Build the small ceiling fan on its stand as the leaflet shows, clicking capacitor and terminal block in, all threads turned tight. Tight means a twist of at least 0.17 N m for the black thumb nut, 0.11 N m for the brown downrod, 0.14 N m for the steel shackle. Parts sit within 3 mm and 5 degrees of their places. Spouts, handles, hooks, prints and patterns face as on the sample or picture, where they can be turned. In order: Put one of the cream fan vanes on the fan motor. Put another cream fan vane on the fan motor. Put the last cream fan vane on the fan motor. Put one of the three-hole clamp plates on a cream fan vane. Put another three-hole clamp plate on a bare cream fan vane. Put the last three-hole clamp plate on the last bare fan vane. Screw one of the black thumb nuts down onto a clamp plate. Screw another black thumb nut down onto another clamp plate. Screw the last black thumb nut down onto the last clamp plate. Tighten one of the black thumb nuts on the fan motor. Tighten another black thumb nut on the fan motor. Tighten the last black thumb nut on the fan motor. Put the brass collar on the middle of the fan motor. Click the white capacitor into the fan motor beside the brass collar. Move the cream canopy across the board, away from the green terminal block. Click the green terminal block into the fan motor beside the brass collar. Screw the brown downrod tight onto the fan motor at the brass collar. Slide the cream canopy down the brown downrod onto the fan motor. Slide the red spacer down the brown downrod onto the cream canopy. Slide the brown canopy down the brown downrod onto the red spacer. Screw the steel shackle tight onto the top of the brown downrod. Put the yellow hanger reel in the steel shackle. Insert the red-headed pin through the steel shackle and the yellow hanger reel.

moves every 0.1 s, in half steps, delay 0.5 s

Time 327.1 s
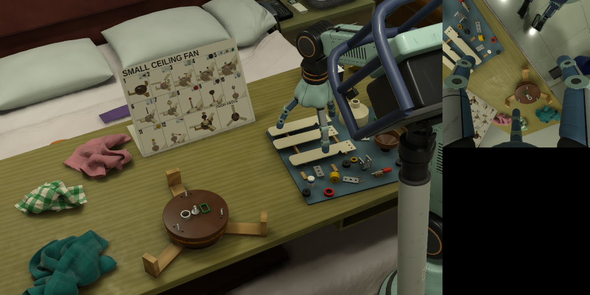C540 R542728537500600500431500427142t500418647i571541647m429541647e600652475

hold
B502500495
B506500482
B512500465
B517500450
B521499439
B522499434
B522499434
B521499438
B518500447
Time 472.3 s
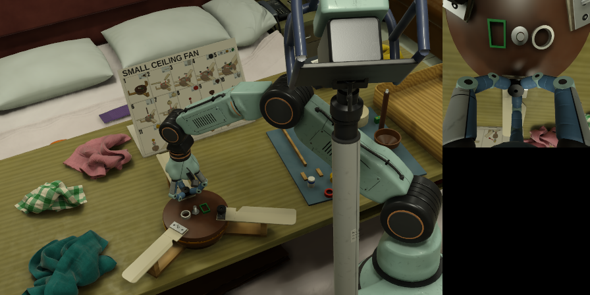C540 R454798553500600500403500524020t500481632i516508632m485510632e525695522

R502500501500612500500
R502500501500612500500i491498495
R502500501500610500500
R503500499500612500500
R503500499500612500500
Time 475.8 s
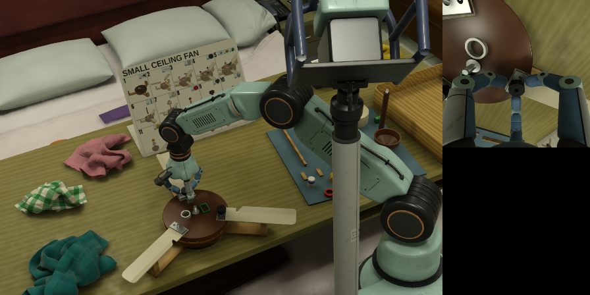C540 R455798553501600500449500586034t500475633i522512633m478512633e524695522

R500500500500390500500
R500500500498390499500
R500500500498390499500
R500500500500392500500
R500500500500392500500
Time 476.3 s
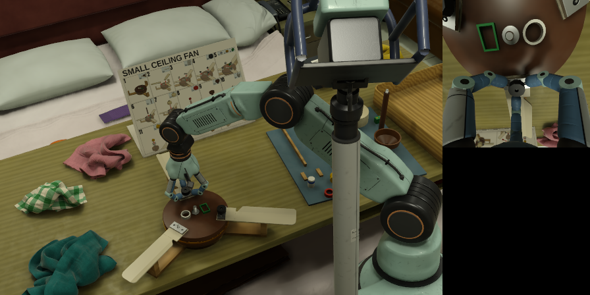C540 R455798553500600500400500500034t500475633i522512633m478512633e525695522

R500500500500390500500
R500500500500396500500
R500500500500434500500
hold
hold
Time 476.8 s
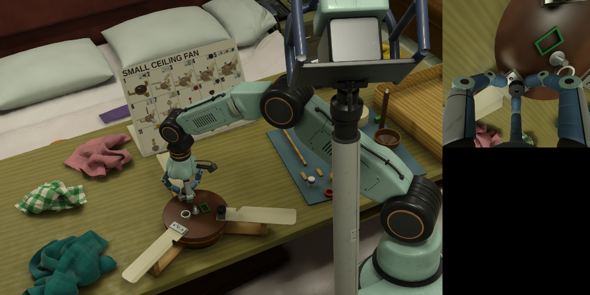C540 R455798553500600500448500415034t500475633i522512633m478512633e525695522

R500500500500500500500
hold
hold
R500500500500504500500t500505500i495498500m504498500
R500500500500506500500
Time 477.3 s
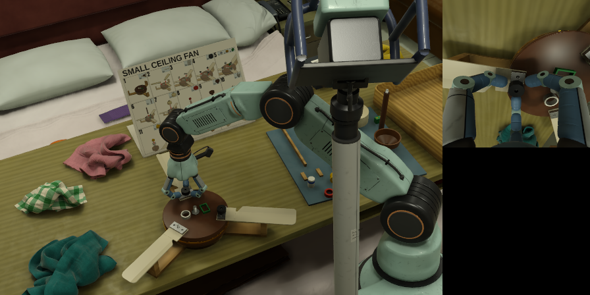C540 R455798553500600500505500400034t500475633i522512633m478512633e525695522

R500500500500506500500t500505500i495498500m504498500
R500500500500514500500t500503500i495497500m504498500
R500500500500550500500t500503500i495497500m504497500
R500500500500588500500t500499500i499499500m500499500
R500500500500606500500t500504497i493496495m507496495
R500500500500610500500t500509493i486492489m513492490
R500500500502608501500t500513491i482490485m518489486
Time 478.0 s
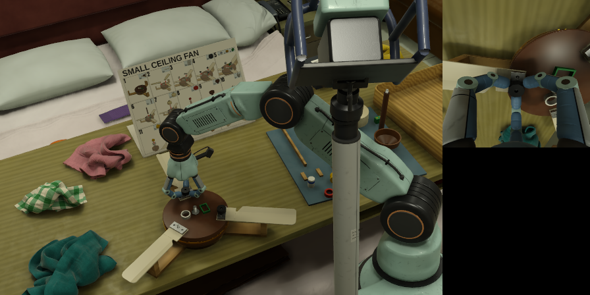C540 R455798553500600500501500400025t500480633i517510633m482511633e525695522

R502500501502608501500m517490487
R502498501500608500500m516491488
R502498501500608500500t500511493
R500498500500610500500
R500498500500610500500
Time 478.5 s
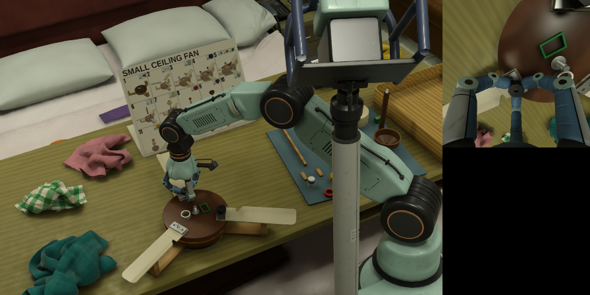C540 R454798553500600500425500434020t500482632i515508632m484509632e525695522

R502498501500608500500
R502498501500608500500
R500498500500608500500
R500498500500610500500
R500498500502610501500
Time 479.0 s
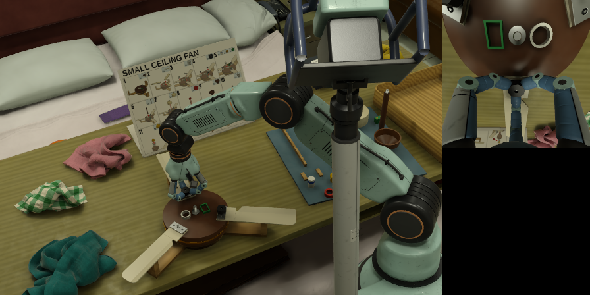C540 R454798553500600500404500529019t500482631i515508632m485508631e524696522

R500498500502608501500
R502498501500608500500t500508495i485497491m509491492
R502498501500602500500t500507496m508489493
R500498500500564500500t500509495i482499490m509487491
R500498500500526500500t500510494i480499488m510486490
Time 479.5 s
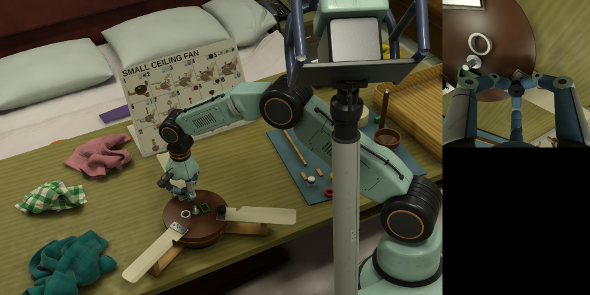C540 R455798553500600500475500597019t500482631i516507632m486510631e524696522

Rt500511493i479499487m511485488
Rm511484488
R502498501
hold
Ri479501487m510483488
